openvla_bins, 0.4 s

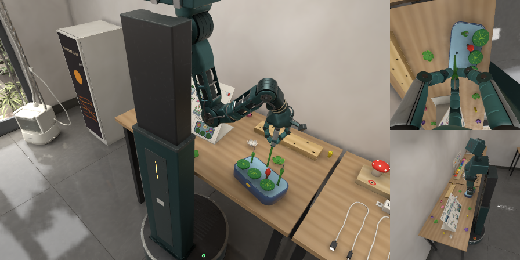R 308 44 990, 0 79 61, -98 11 -14, 9, tips 0 -13 152, 11 7 152, -11 6 152. Base. Camera 845, 1 -80 -61

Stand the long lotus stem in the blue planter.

127 136 128 127 128 130 0 128 128 128 128 128 128 128 128 128 128 128 128
